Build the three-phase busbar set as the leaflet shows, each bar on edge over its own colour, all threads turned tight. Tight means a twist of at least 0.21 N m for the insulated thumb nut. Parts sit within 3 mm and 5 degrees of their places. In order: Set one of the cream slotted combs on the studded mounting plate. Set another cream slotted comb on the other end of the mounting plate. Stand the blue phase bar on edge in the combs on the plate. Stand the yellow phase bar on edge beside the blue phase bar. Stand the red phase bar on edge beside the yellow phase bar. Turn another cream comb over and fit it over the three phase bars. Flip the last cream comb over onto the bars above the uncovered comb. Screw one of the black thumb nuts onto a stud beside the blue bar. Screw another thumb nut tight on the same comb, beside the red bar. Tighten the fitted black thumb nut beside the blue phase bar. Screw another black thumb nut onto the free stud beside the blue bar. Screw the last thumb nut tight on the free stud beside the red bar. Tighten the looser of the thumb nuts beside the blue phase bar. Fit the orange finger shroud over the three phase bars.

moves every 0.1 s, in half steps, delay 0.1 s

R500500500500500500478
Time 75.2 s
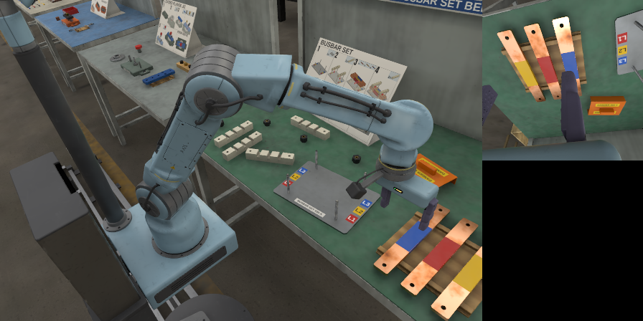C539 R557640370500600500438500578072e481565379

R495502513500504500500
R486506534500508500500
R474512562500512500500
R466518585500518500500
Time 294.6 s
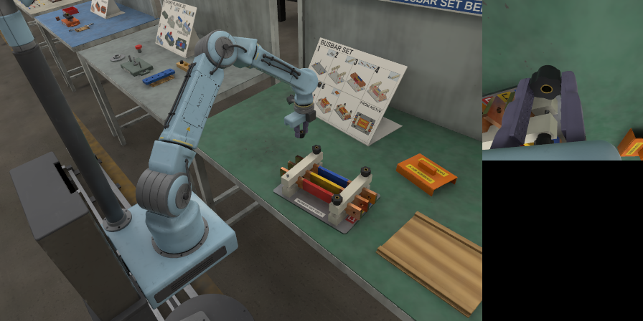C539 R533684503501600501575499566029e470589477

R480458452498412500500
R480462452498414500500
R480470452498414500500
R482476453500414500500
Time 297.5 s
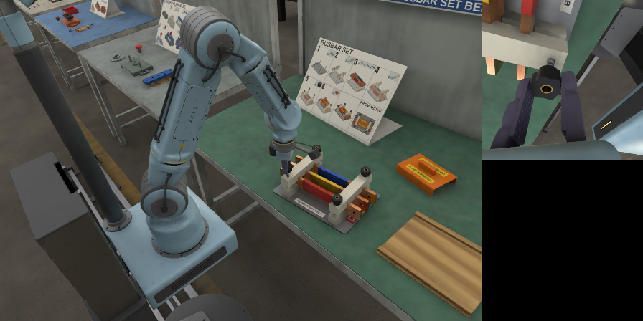C539 R511677445500600500471500404029e476559417

R498516500
R498520500
R500516500
R500510500
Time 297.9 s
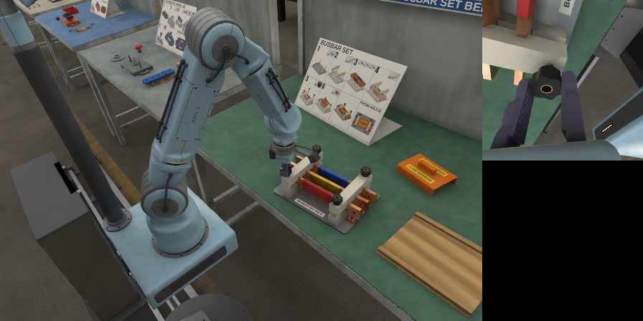C539 R511680445500600500471500404029e478560418

hold
hold
R500494502
R500484502
R500484500
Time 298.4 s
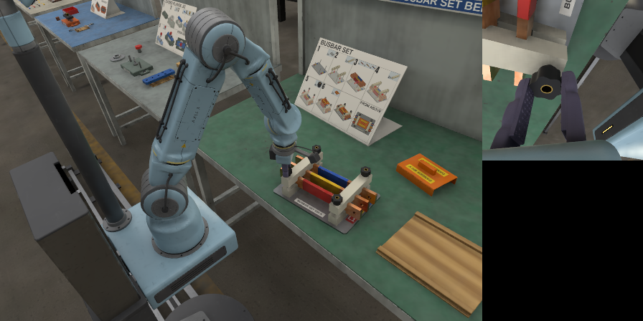C539 R511680445500600500471500404029e477560418

hold
hold
hold
R500506498
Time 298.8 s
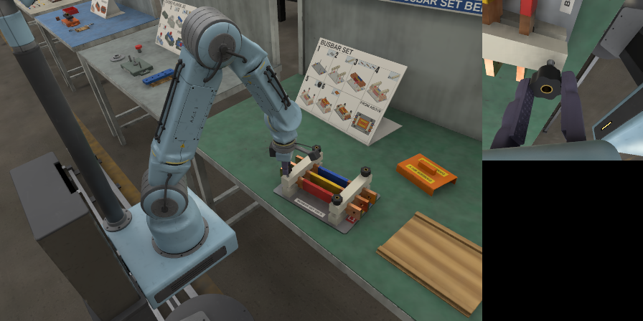C539 R511678445500600500471500404029e476559417

R502512498500500502500
R500516498
R500514498
R500508500
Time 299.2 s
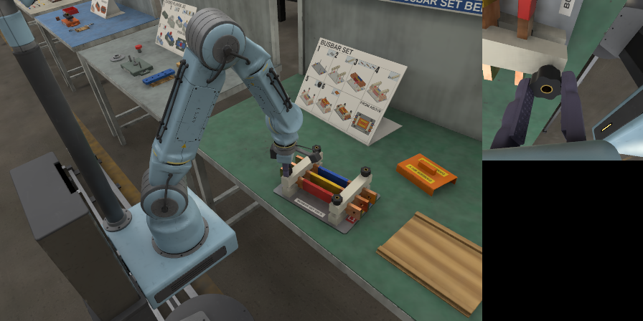C539 R511681444499600499471499404029e479561418

hold
hold
R498502502500530498500
R495500503500562498500
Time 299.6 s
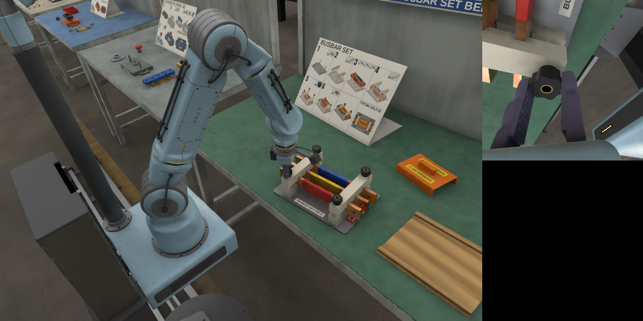C539 R511681445500600500463499407029e479560419

R493500505500586498500
R492500508500602498500
R493500511500610498500
R495500511500608500500
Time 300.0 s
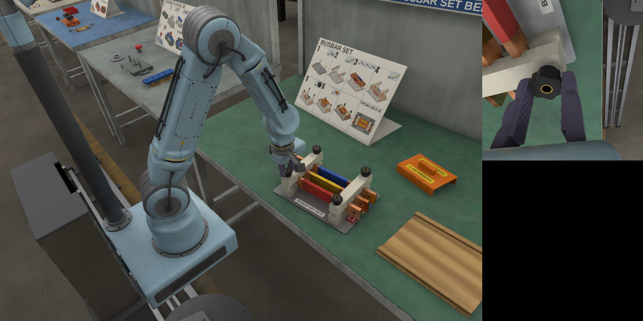C539 R509681446500600500416500446029e476560423

R499500512500610498500e480500543
R501500513500610498500
R504500511500610500500
R506500510500610500500
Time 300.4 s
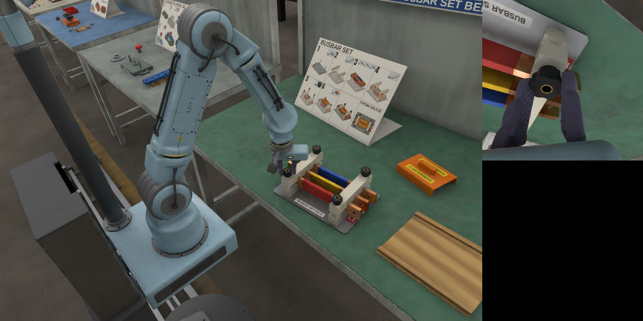C539 R509681449500600500406500534029e471560433

R508500508500610500500
R509500506500610500500
R511500505500610500500
R512500503500608500500
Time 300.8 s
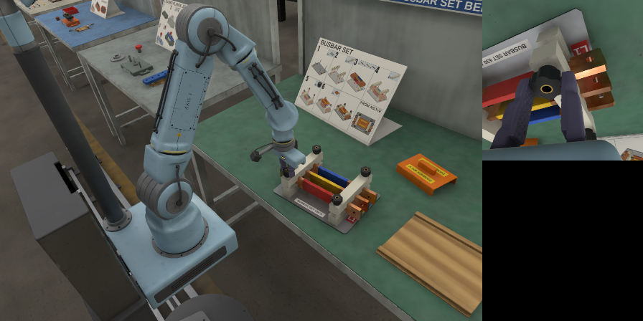C539 R511681451500600501462500592029e469562441

R512500501500610500500
R513500497500610500500
R512500494500612500500
R510500492500610500500e487518546
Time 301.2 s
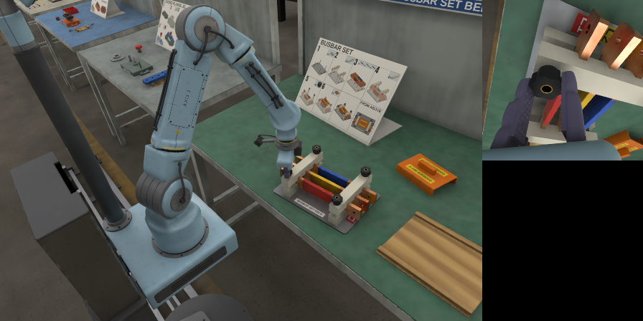C539 R514681451501600500542500591029e466564449

R508500492500610500500
R507500489500610500500
R505500489502610500500
R503500488502608500500
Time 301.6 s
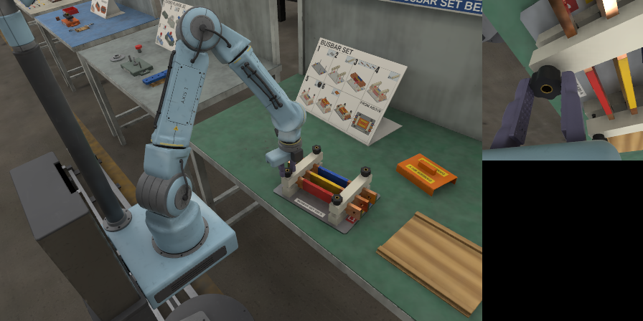C539 R516681449500600500591500541029e464568456

R499500487500610500500
R497500487500610500500
R494500488502610500500
R492500490500610500500
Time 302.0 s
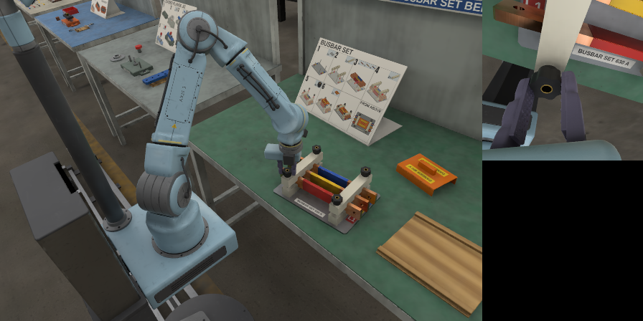C539 R516681447500600500592500461029e461573466

R492500492500608500500
R489502493500608500500
R489502495500608500500
R488502497500608500500
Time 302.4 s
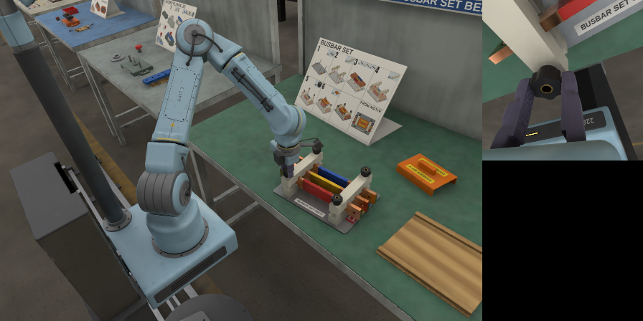C539 R513681445500600500524500403029e456584479

R490500500500594500500
R492500500500574500500
R496500501500542500500
R500500500500516500500
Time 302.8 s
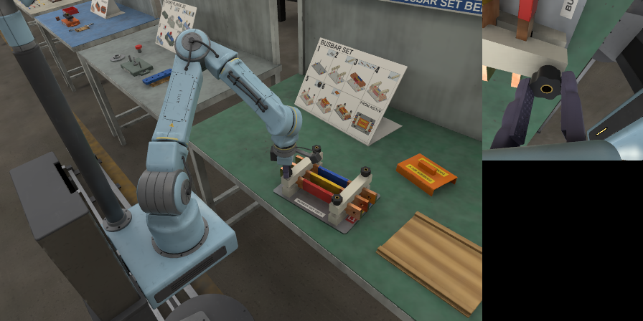C539 R511681445500600500470500405029e453592487

hold
hold
R502500498500500500511
hold
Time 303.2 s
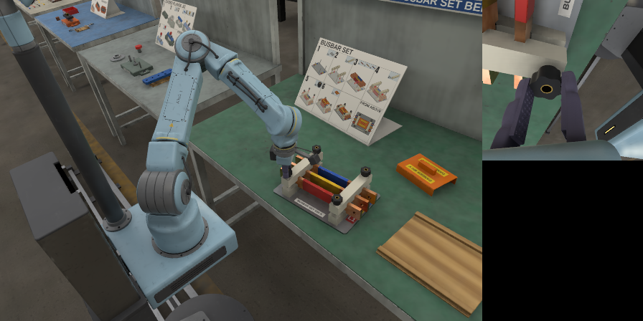C539 R511681445500600500469500405029e453592487

R500500498
hold
R500502498500492500500
R503502495500466500500
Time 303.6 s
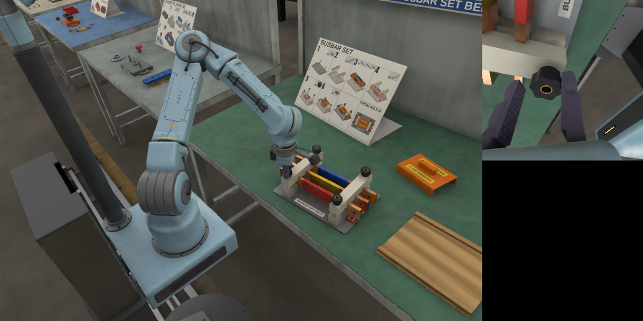C539 R511681445500600500469501405040e453592487

R508500494500436500500
R513498497500410500500
R516500502500392500500
R517500506500384500500
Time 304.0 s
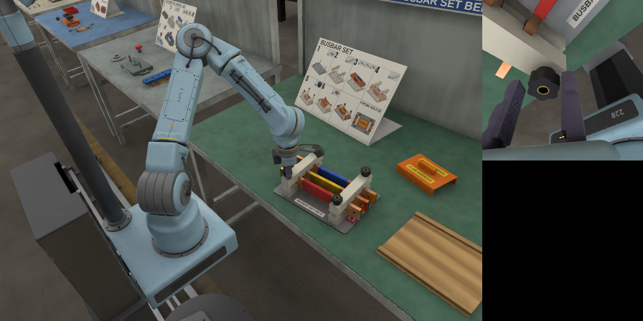C539 R513681444500600500521500402040e456586481

R515500507500382500500
R511498513500384500500
R511498517500382500500
R507500516500382500500
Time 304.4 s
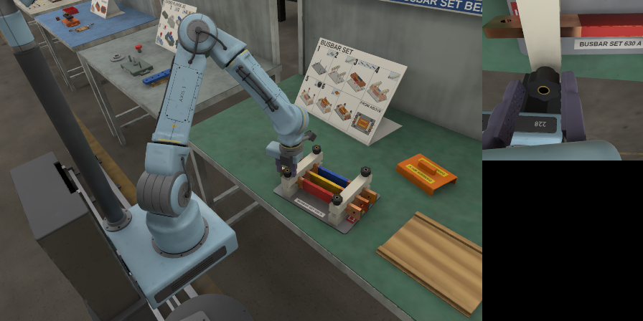C539 R516681446500600500589500454040e460576469

R502500517500384500500
R498500518500382500500
R494500517500384500500
R493500515500386500500
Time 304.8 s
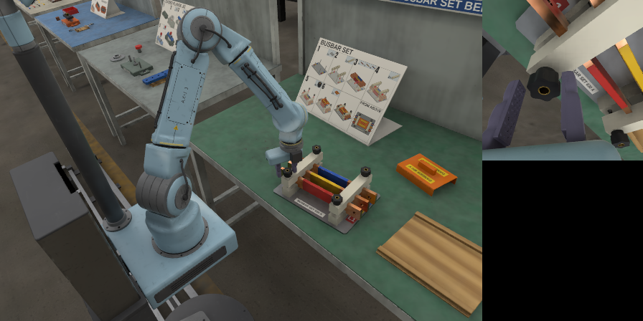C539 R516682450500600501587499549040e465568456

R489498512500384500500
R486498509498384500500
R482500506498384500500e506486466
R483500504500384500500e506488466
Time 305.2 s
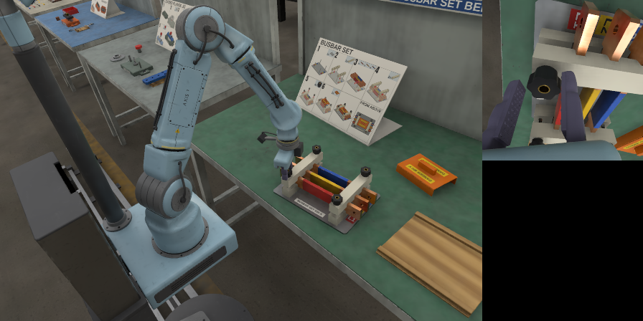C539 R513681452501600500519500598040e467564447

R482500500500382500500
R483500494500384500500
R485500493500384500500
R487500487500384500500
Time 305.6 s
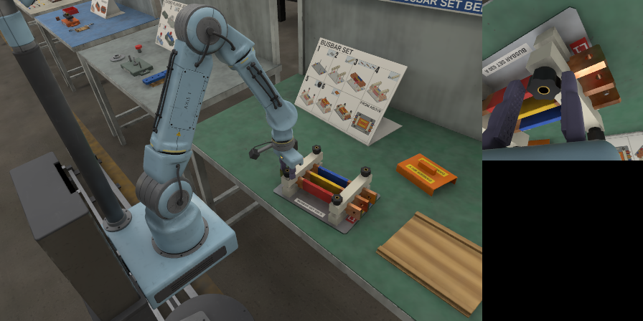C539 R510681451500600500435500576040e469561438

R489500485500386500500
R493500484500384500500
R498500483498384500500
R500500482500384500500
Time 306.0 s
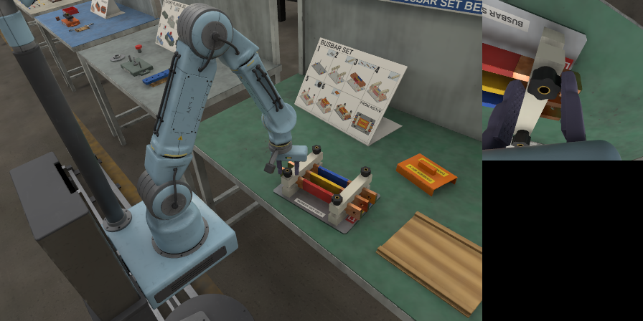C539 R508681448500600500400500499040e472560430

R504500482500384500500
R508500483500382500500
R509500488500386500500
R512500492500400500500
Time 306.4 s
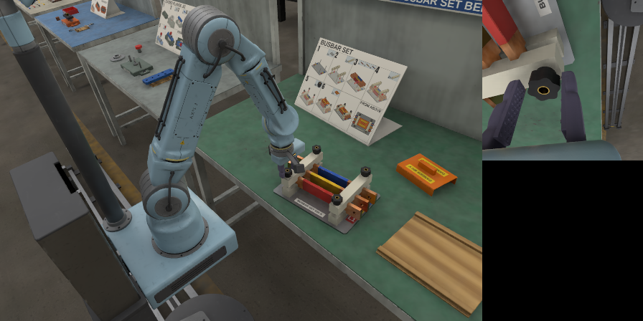C539 R510682445500600499436500423040e477560421

R513500497500420500460e514504483
R508500502500454500500
hold
hold
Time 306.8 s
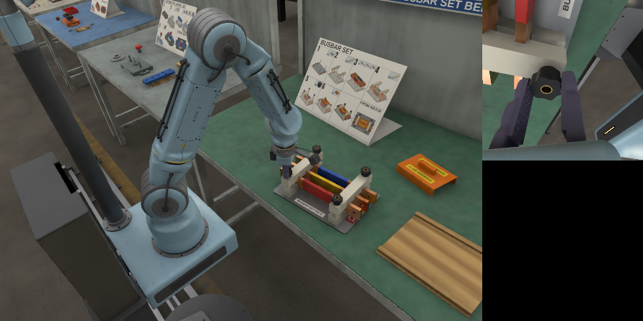C539 R511681444501600499470500405029e479560419

hold
hold
R500500500500506500500
R498500502500532500500
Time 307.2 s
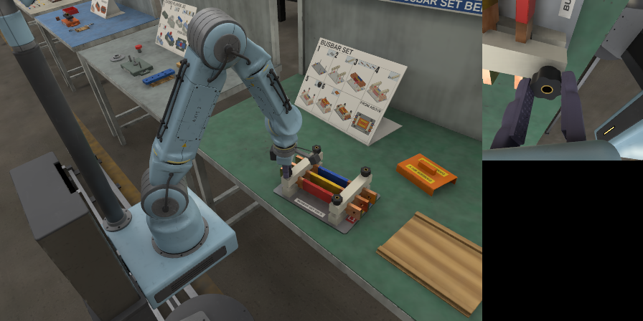C539 R511681444501600499468500405029e479560419

R493502505500562500500
R492502508500590500500
R491502510502608500500
R493502513502616500500
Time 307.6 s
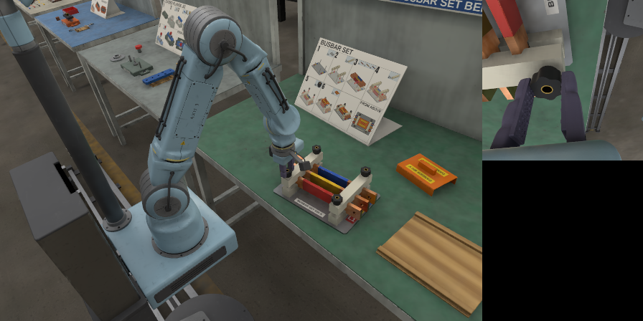C539 R510681445500600499426500433029e477560423

R495502513500620500500
R499502514500620500500
R503502515500620500500
R505502513500620500500
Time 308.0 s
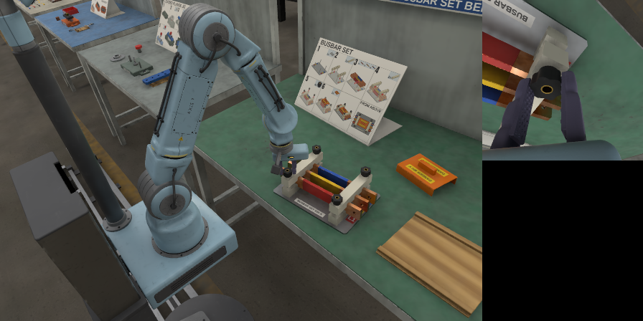C539 R509681448500600500401500514029e473560430

R508502512500618500500
R510502510500618500500
R513502507500618500500
R513502505500618500500e485512546
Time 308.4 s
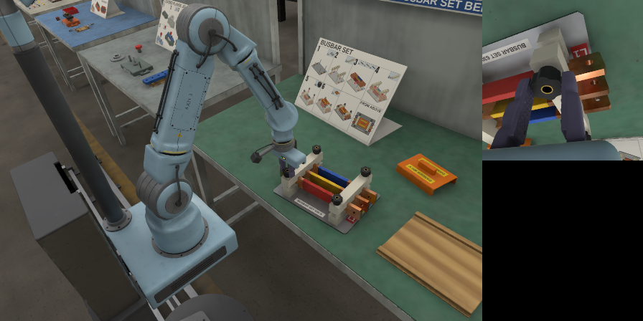C539 R511681451500600500458500591029e469562440

R514502501500618500500e485514548
R515502497500618500500
R513502495500620500500
R512502492500618500500
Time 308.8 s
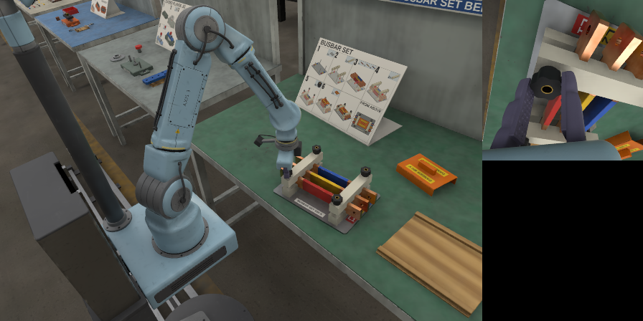C539 R514681451500600500543500590029e466565450

R510502490500620500500
R509502488500618500500
R505502485500618500500
R501502486500616500500
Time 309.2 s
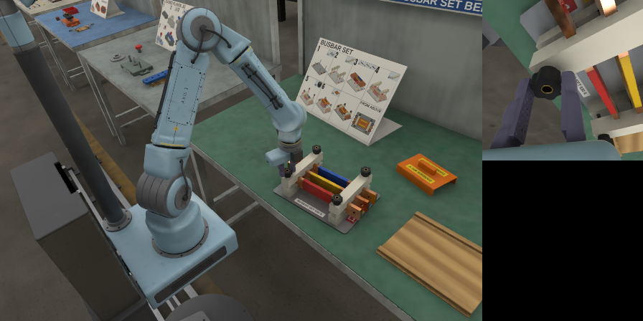C539 R516682449500600500594500535029e464568457

R499502485500618500500
R495502487500616500500
R493502486500616500500e482542560
R490502490500618500500e482546562
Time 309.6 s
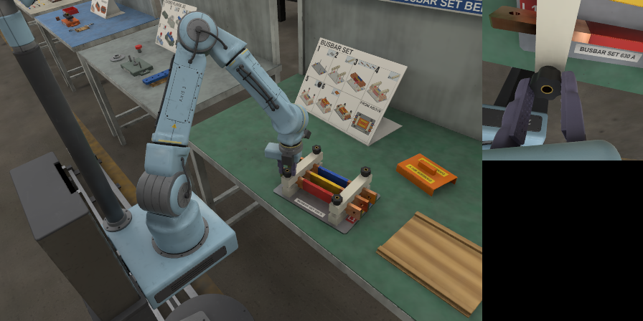C539 R515682446500600501581500441029e460576470

R488502491500618500500e480548559
R487502495500616500500
R486502497500614500500
R488502499500600500500
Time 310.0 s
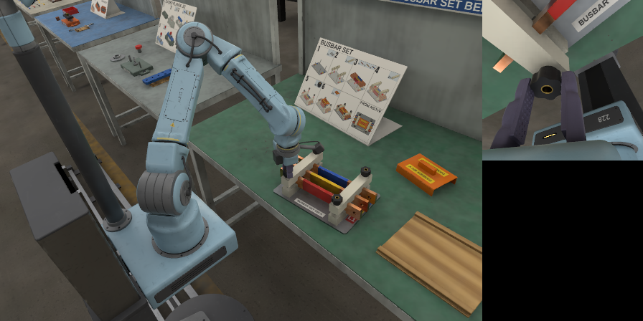C539 R513682445500600501506501400029e455587482

R489502502500580500500
R494502501500544500500
R498502502500516500500
hold
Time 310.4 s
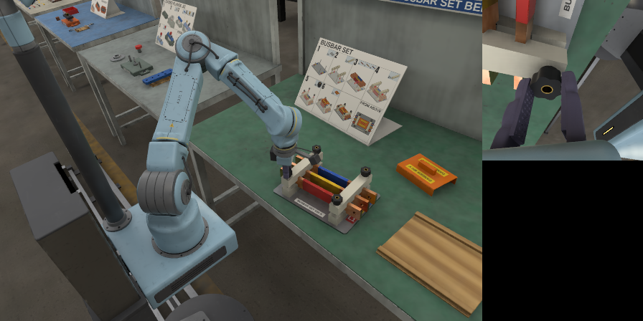C539 R511682445500600501469501405029e453593487

R500502500
R500502500500500500511
hold
hold
R500500500
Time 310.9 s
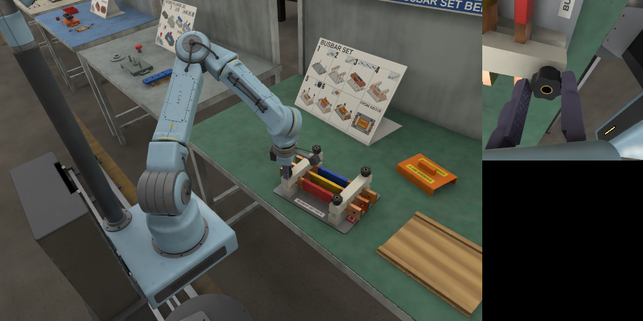C539 R511682445500600501468501405040e453593487

R500500500500494500500
R503500497500468500500
R508500494500436500500
R513500495500410500500
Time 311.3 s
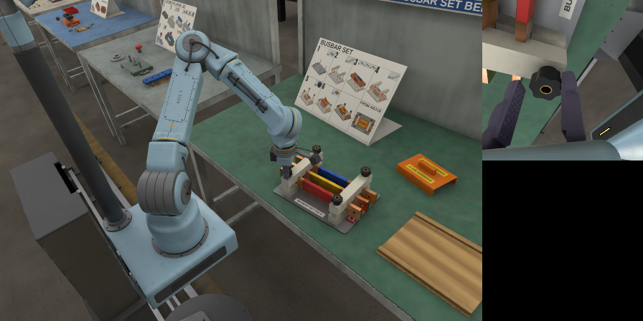C539 R512682445500600500478501402040e453591486

R516500502500392500500
R517498506500384500500
R516498510500382500500
R512500511500384500500
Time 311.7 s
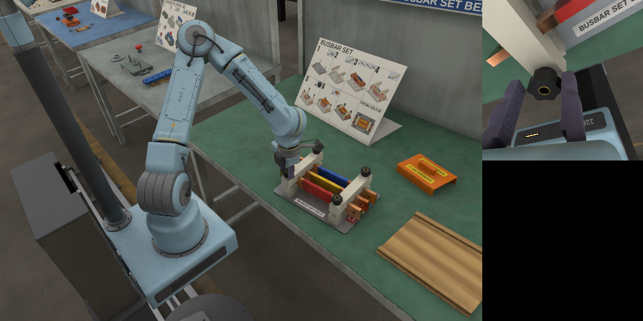C539 R515682445500600501560500420040e459579473

R509500514500382500500
R507500516500382500500
R502500519500384500500
R498498518500382500500
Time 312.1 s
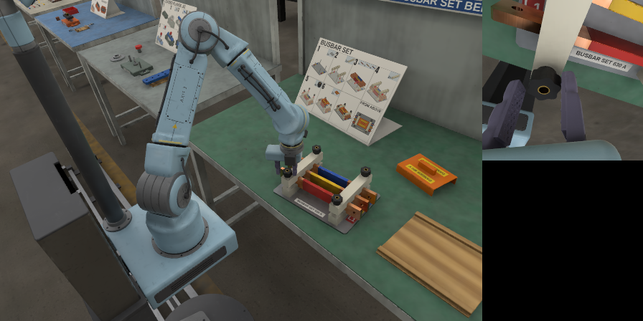C539 R517682447500600500599500484040e462573465

R494498515500384500500
R493500515500382500500
R489500514500384500500
R485500511500384500500
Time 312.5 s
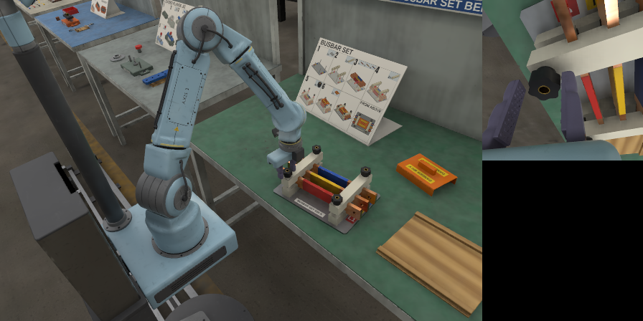C539 R516682451500600501567499575040e466566452

R482500506498382500500
R483500502498384500500
R484500500500384500500
R483500494500382500500
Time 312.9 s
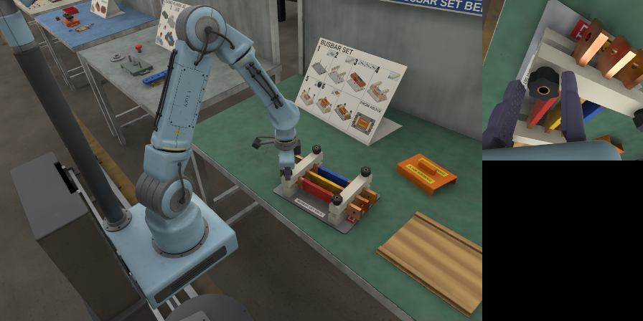C539 R512682452500600500485500599040e468562443

R484500490500384500500
R486500489500384500500
R489500485500384500500
R493500484500384500500e510494465
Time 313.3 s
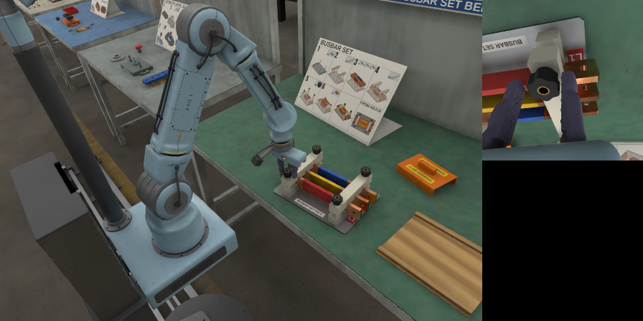C539 R509682450500600500414500551040e471560433

R496500483500384500500
R500500484500382500500
R504500482500384500500
R510500484500384500500
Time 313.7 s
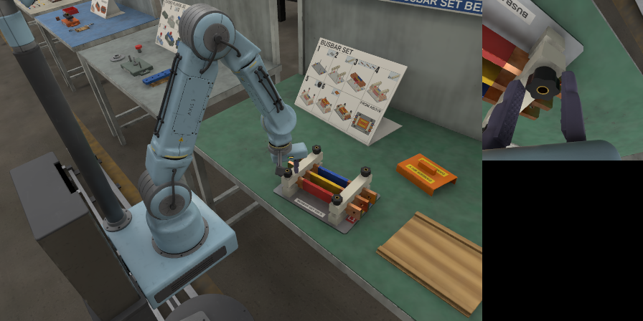C539 R508682446500600500406500467040e475560426

R511500486500386500500
R512500492500400500500
R511500498500422500460
R508500502500454500500
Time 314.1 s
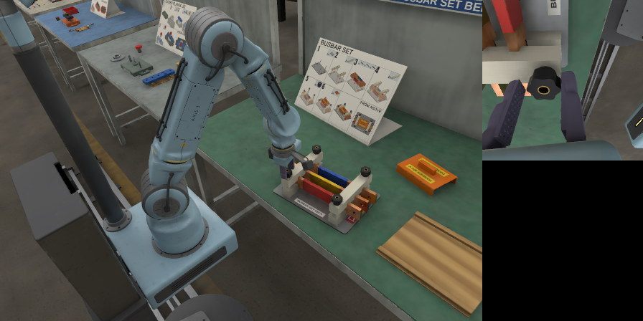C539 R511682444500600500457500410040e479561419

hold
hold
hold
hold
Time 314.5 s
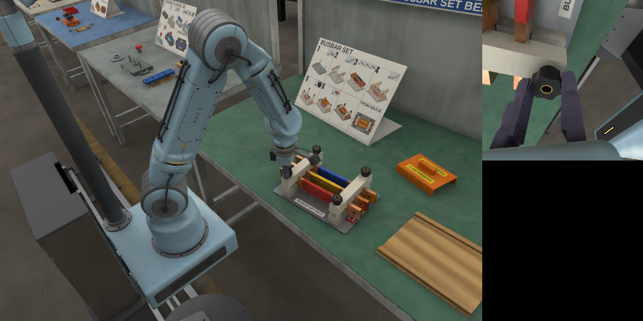C539 R511682444500600500469500405029e479561418

R500500500500506500500
R498500502500532500500
R495500505500562500500
R492500508500590500500
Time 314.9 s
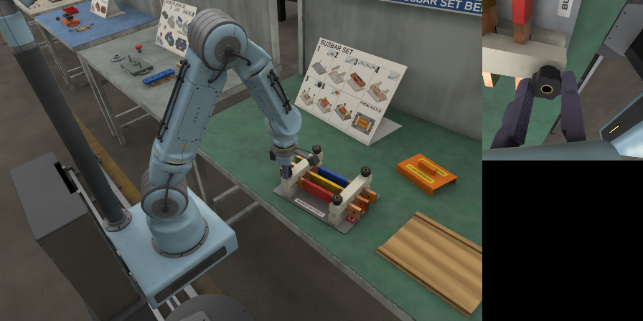C539 R511682445500600499454500411029e478561420

R491500510500608500500
R493500513500616500500e480498543
R495500513500618500500e480500545
R499500514500618500500e482502541
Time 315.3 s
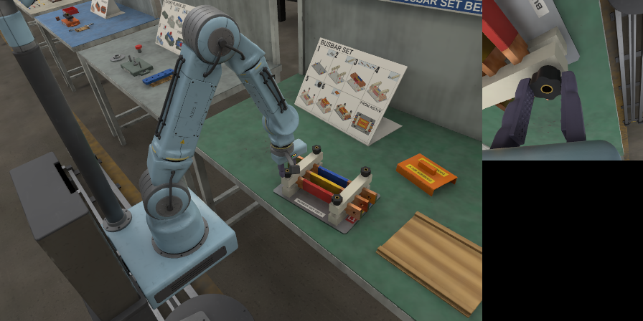C539 R509682447500600500404500471029e474560429

R501500515500618500500e485504540
R505500513500616500500e487504538
R508500512500616500500e487506538
R510500509500616500500e487508540
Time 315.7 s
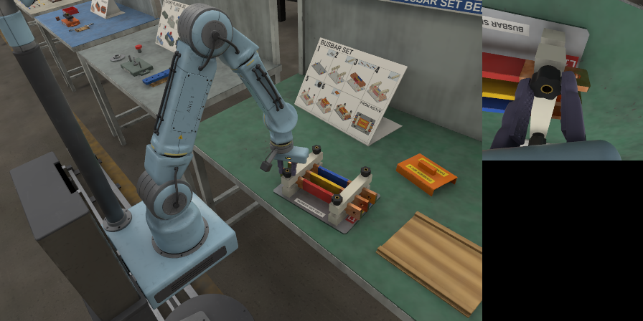C539 R510682450500600500417500556029e470561437

R511500507500616500500
R513502505500614500500
R514502501500618500500
R513502499500618500500
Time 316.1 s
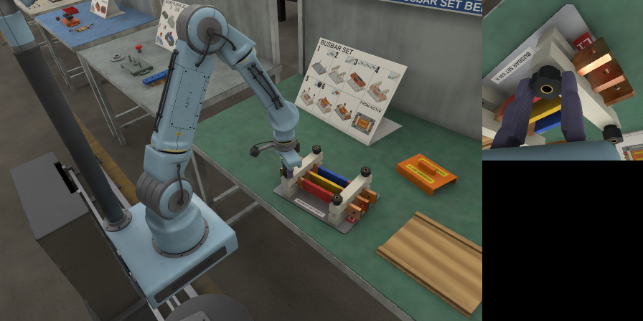C539 R512682452500600500479500598029e468563443

R513502497500616500500
R510502492500614500500
R509502490500614500500
R507502489500616500500
